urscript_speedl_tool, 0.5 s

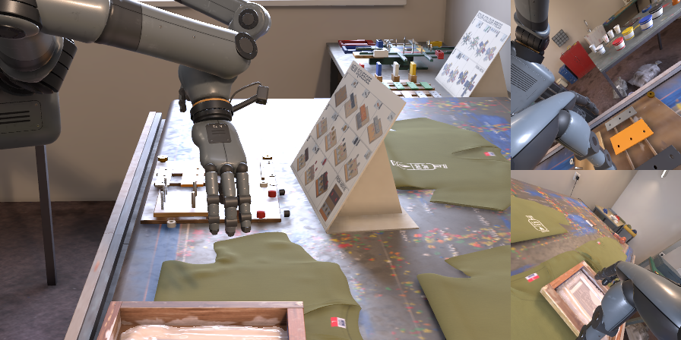R -39 466 1206, -1 100 1, 21 1 -98, 96, tips 17 -13 122, 29 106 123, 6 107 125, -18 107 121. L -116 465 1848, -1 100 0, 100 1 9, 60, tips 17 8 123, 28 -93 125, 6 -44 75, -13 -40 67. Base. Camera 657, 0 32 95, 100 0 0

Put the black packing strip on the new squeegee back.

speedl(in_tool([0.000, 0.000, 0.000, 0.00, 0.00, 0.00]), a=5) # right
rq_move(0) # right
set_thumb([0.000, 0.000, 0.000]) # right
set_index([0.000, 0.000, 0.000]) # right
set_middle([0.000, 0.000, 0.000]) # right
set_ring([0.000, 0.000, 0.000]) # right
speedl(in_tool([0.020, 0.088, 0.146, -0.01, 0.00, -0.28]), a=5) # left
rq_move(154) # left
set_thumb([0.001, -0.011, -0.005]) # left
set_index([-0.002, 0.033, -0.027]) # left
set_middle([0.000, 0.000, 0.000]) # left
set_ring([0.000, 0.000, 0.000]) # left
set_base([0.000, 0.000, 0.000])
